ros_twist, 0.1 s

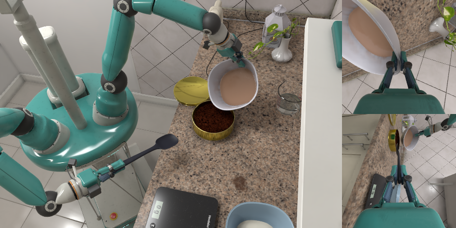R 439 70 154, -17 96 -21, -3 21 98, 7. L 300 652 211, 18 51 -84, -52 78 36, 6. Camera 960 66 989, -58 23 -78, 47 88 -9

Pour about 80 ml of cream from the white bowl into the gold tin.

right_twist: {linear: {x: -0.003, y: 0.081, z: 0.010}, angular: {x: 0.05, y: 0.06, z: 0.09}}
right_gripper: {position: 0.000}
left_twist: {linear: {x: -0.007, y: -0.061, z: 0.047}, angular: {x: 0.56, y: 0.21, z: 0.04}}
left_gripper: {position: 0.000}
